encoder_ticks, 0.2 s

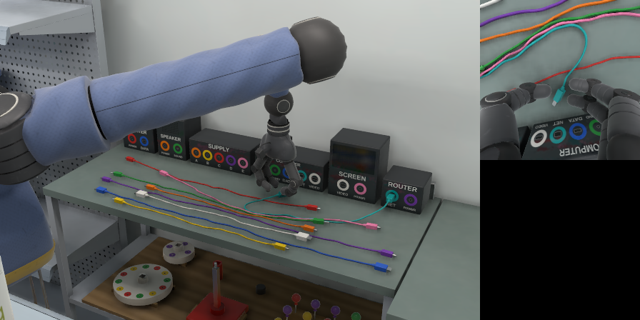R joints 108 40 -121 99 -68 10 64, 796 -279 29, 1 0 -100, 11 99 1, 27, tips 0 -26 159, 15 24 160, -15 24 160. Torso joints 675. Base. Camera -395 -1182 824, 68 60 -42, 65 -76 -2
3273,2498,666,3176,1277,2159,2776,27,0,-26,159,15,24,160,-15,24,160,675,0,0,2048

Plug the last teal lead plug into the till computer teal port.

3281,2502,671,3187,1268,2163,2782,28,0,-25,158,15,24,160,-15,24,160,675,0,0,2048
